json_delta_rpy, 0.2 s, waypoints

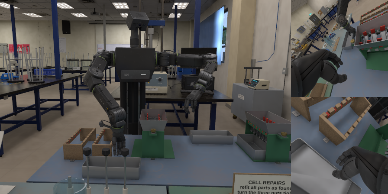R 559 -145 78, 47 -9 -88, -86 16 -48, 22, tips 12 22 105, 17 56 105, 3 57 106, -11 57 102, -23 59 92. L 509 264 278, 0 0 -100, -54 84 0, 29, tips 13 -19 104, 20 -60 105, 5 -60 105, -8 -34 55, -18 -32 49. Base. Camera 1683 -149 562, -98 14 -17, 14 99 1

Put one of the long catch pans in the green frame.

{"right": {"position": {"x": 2.8, "y": -2.9, "z": -29.2}, "rotation": {"roll": -0.2, "pitch": -0.3, "yaw": 0.1}, "grip": 0.19, "thumb": {"thumb_x": 0.5, "thumb_y": 3.9, "thumb_z": -1.0}, "index": {"index_x": 0.0, "index_y": -2.0, "index_z": 0.0}, "middle": {"middle_x": 0.0, "middle_y": -1.9, "middle_z": -1.0}, "ring": {"ring_x": 0.0, "ring_y": -1.9, "ring_z": 0.0}, "little": {"little_x": 0.0, "little_y": -1.9, "little_z": 0.0}}, "left": {"position": {"x": 0.0, "y": 0.2, "z": -0.1}, "rotation": {"roll": -0.1, "pitch": 0.0, "yaw": 0.0}, "grip": 0.35, "thumb": {"thumb_x": -0.2, "thumb_y": 0.0, "thumb_z": 0.0}, "index": {"index_x": 0.0, "index_y": -0.1, "index_z": 0.0}, "middle": {"middle_x": -0.2, "middle_y": 0.6, "middle_z": -0.4}, "ring": {"ring_x": 0.0, "ring_y": 0.0, "ring_z": 0.1}, "little": {"little_x": 0.2, "little_y": 0.0, "little_z": 0.1}}}
